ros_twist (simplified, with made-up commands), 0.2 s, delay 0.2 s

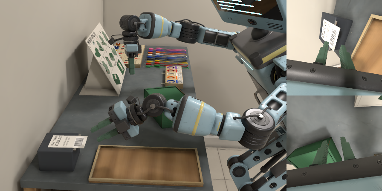R 669 -68 150, -4 13 -99, 10 -99 -13, 32. L 777 428 107, 86 -4 -51, -51 2 -86, 28. Base. Camera 674 1438 665, -4 -92 -39, -100 3 2

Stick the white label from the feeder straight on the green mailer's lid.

right_twist: {linear: {x: 0.000, y: 0.000, z: 0.000}, angular: {x: 0.00, y: 0.00, z: 0.00}}
right_gripper: {position: 0.032}
left_twist: {linear: {x: 0.066, y: -0.001, z: -0.018}, angular: {x: 0.00, y: 0.00, z: 0.00}}
left_gripper: {position: 0.028}
cmd_vel: {linear: {x: 0.000, y: 0.000}, angular: {z: 0.00}}
